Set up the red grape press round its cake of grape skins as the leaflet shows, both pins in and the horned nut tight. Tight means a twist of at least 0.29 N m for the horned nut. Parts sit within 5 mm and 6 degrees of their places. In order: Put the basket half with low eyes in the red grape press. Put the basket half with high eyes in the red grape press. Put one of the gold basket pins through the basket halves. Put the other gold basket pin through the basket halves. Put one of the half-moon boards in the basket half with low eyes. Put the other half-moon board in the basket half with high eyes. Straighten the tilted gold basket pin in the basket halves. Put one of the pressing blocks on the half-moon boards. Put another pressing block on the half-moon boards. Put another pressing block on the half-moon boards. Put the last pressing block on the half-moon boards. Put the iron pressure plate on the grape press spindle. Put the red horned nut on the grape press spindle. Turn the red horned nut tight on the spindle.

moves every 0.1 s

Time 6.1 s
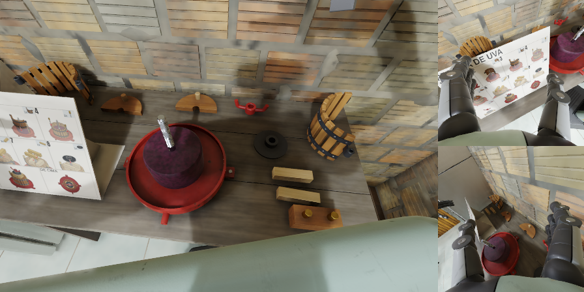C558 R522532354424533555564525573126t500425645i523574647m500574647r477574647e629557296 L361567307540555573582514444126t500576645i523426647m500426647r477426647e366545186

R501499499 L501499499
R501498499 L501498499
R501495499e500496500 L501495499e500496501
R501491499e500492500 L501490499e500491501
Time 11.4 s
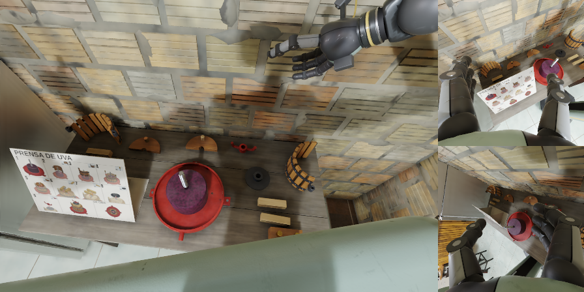C558 R543576359436567537577558528081t500446645i523544646m500544646r477544646e636560285 L361567307540555573582514444126t500576645i523426647m500426647r477426647e366545186

R524548504485504493500t500509500i500488500m500488500r500488500e498500504
R524547504486505493500t500510500i500488500m500488500r500488500e498499504
R523547504486506493500t500510500i500489500m500489500r500489500e497498506
R523548504486506493500t500510500i500495500m500495500r500495500e495500509
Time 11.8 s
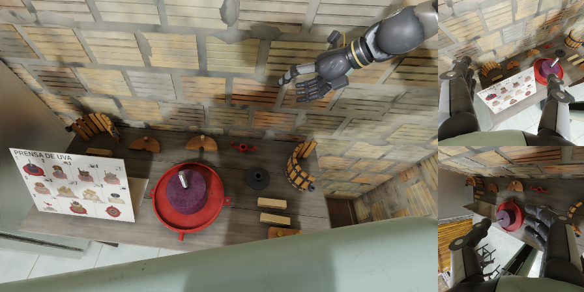C558 R553598361445580524584554510057t500456645i523531647m500531647r477531647e635559286 L361567307540555573582514444126t500576645i523426647m500426647r477426647e366545186

R522547504486507493500t500510500i500496500m500496500r500496500e494500510
R522548503486507493500t500511500e493497513
R522548504487508493500t500504500i500499500m500499500r500499500e492498514
R522548504487509492500t500506498i500495499m500495499r500495499e489502517
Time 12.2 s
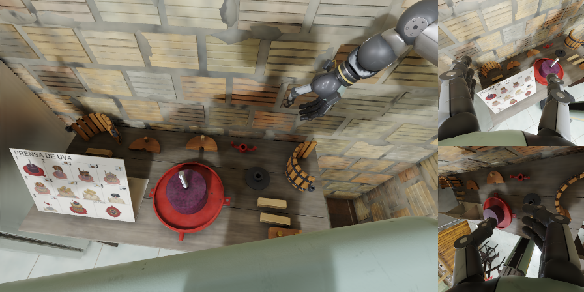C558 R563620363455589511588546490043t500466645i523527647m500527647r477527647e632559291 L361567307540555573582514444126t500576645i523426647m500426647r477426647e366545186

R522549504487509492500t500501500i500499500m500499500r500499500e487500520
R522549504487510492500t500504500e485499522
R522548504487511491500t500506499i500498500m500498500r500498500e482501523
R522548504487511491500t500501500i500501500m500501500r500501500e478507524
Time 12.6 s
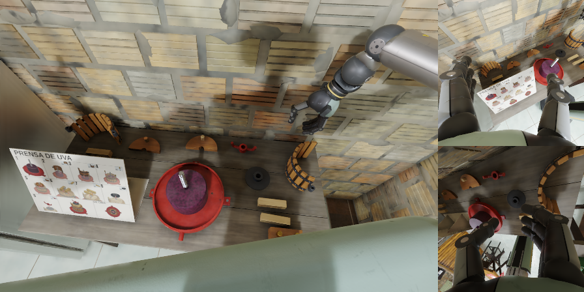C558 R572641365467594498590531469038t500470645i523525646m500525646r477525646e626559300 L361567307540555573582514444126t500576645i523426647m500426647r477426647e366545186

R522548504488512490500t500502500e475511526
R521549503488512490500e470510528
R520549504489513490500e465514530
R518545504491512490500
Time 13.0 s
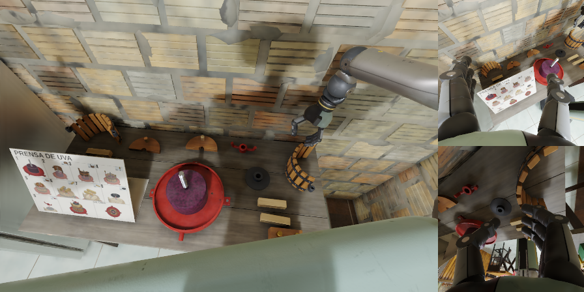C558 R582664367479596484585510448037t500472645i523526646m500526646r477526646e613564312 L361567307540555573582514444126t500576645i523426647m500426647r477426647e366545186

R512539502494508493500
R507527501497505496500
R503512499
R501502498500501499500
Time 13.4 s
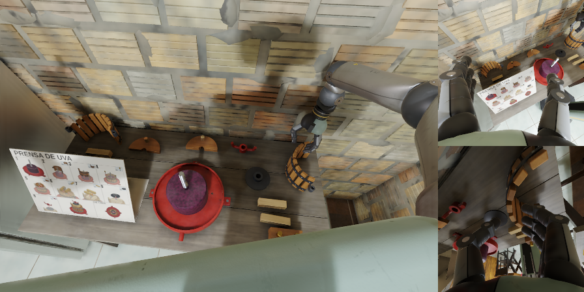C558 R585676367484597479580501440037t500472645i523526646m500526646r477526646e603571317 L361567307540555573582514444126t500576645i523426647m500426647r477426647e366545185

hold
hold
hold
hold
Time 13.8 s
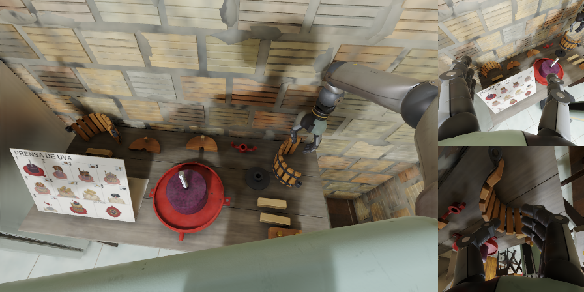C558 R585676367484597479580500440037t500472645i523526646m500526646r477526646e603571318 L361567307540555573582514444126t500576645i523426647m500426647r477426647e366545186

R491496503500498500500
R480492506500497500500
R470490509500497500500e480493513
R466491510500496500500e475493515
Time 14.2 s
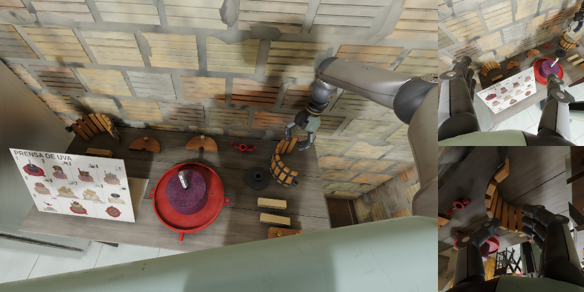C558 R577674370485597479582500443037t500472645i523526646m500526646r477526646e598569321 L361567307540555573582514444126t500576645i523426647m500426647r477426647e366545186

R474501508
R486512504500498500500
R495511500
hold
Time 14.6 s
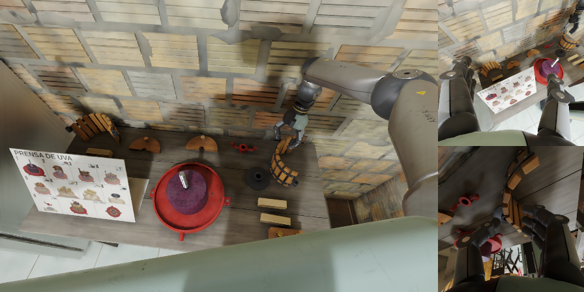C558 R569676372486597478584500446037t500472645i523526646m500526646r477526646e591571324 L361568307540555573582514444126t500576645i523426647m500426647r477426647e366545185

hold
hold
R501499499
hold
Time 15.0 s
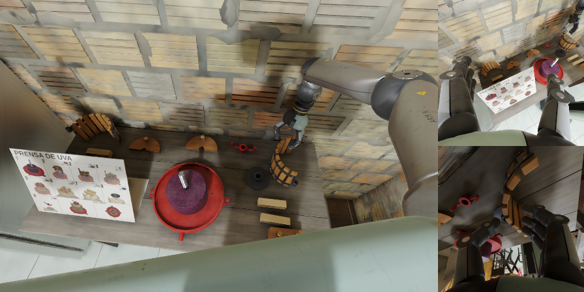C558 R569676373486597478584500446037t500472645i523526646m500526646r477526646e590571324 L361567307540555573582514444126t500576645i523426647m500426647r477426647e366545185

hold
L501499499
hold
hold
hold
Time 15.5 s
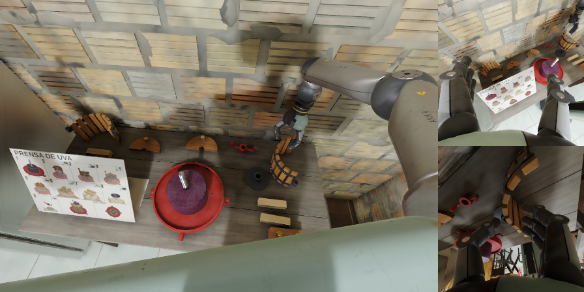C558 R569676373486597478584500446037t500472645i523526646m500526646r477526646e590571324 L361567307540555573582514444126t500576645i523426647m500426647r477426647e366545185

R496511500t500502500i500497500m500497500r500497500
R492523501t500504500i500496500m500496500r500496500
R491526500i500496500m500496500r500496500
R495521501t500504500i500496500m500496500r500496500
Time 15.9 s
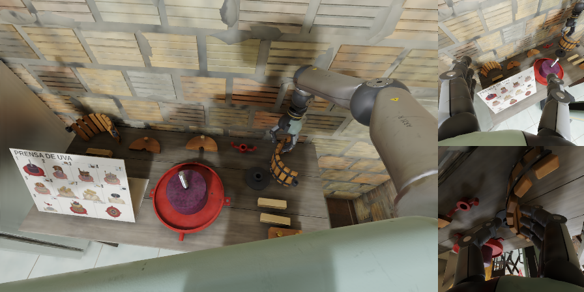C558 R566685373486596478584500446030t500475645i523523646m500523646r477523646e583576325 L361567307540555573582514444126t500576645i523426647m500426647r477426647e366545185

R498517500t500504500i500496500m500496500r500496500
R500514498t500504500i500496500m500496500r500496500
R501507498t500504500i500496500m500496500r500496500
Rt500504500i500496500m500496500r500496500
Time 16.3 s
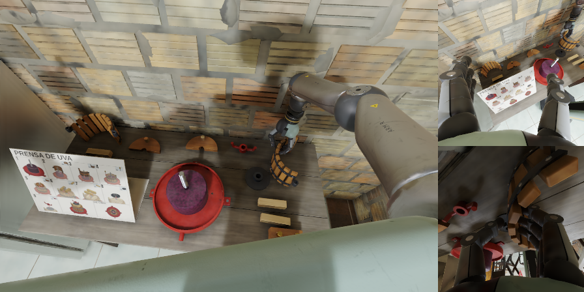C558 R566690373486596478584500446021t500479644i523518646m500518646r477518646e577581325 L361567307540555573582514444126t500576645i523426647m500426647r477426647e366545185

Rt500504500i500496500m500496500r500496500
Rt500504500i500495500m500496500r500496500
Rt500504500i500501500m500496500r500495500
Rt500504500i500501500m500496500r500501500
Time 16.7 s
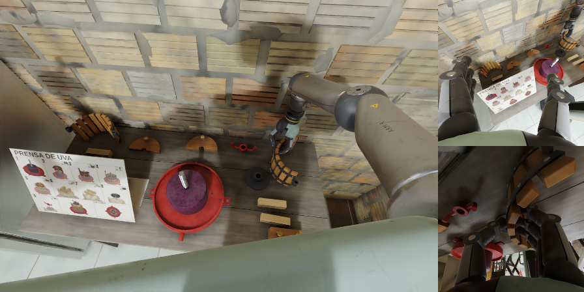C558 R566690373486597478584500446012t500484644i523517647m500514646r477515647e576581325 L361567307540555573582514444126t500576645i523426647m500426647r477426647e366545185

Rt500504501m500496501r500501500
Rt500504501m500500501
Rt500507497i500495498m500495498r500493498
Rt500516492i500489497m500489495r500487496
Rt500519489i500487496m500487494r500485495
Rr500487495
R501497499t500520490i500488496m500487495r500486495
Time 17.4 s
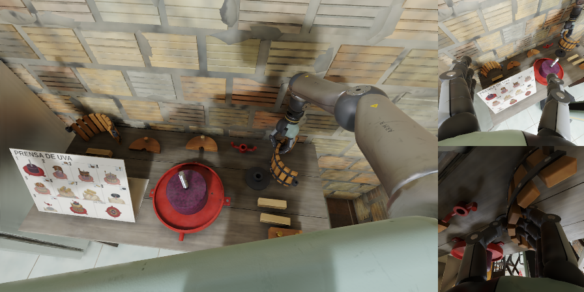C558 R566690373486597478584500446007t500487644i523516646m500512646r477515646e576581325 L361567307540555573582514444126t500576645i523426647m500426647r477426647e366545185

R501490499500501500500t500516492i500490497m500489496r500488496
R500479499t500517492
R500465498500502500500t500520490i500489496m500487495r500486495
R498455497500504500500t500522489i500487495m500485494r500484494
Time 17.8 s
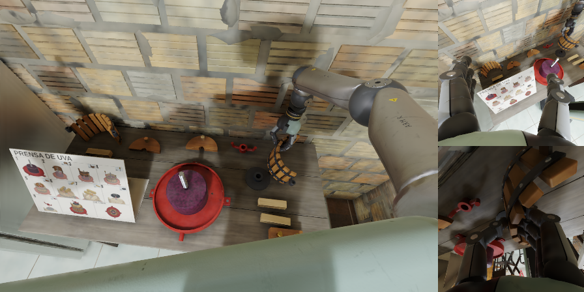C558 R566682373486597478583500445007t500487644i523516647m500512647r477515647e585575324 L361567306540555573582514444126t500576645i523426647m500426647r477426647e366545185

R487452494498509499500t500523488i500486494m500484493r500483493
R473454490497513499500t500522488e514472502
R465459489496516499500e506470504
R461461489496518499500e501473505
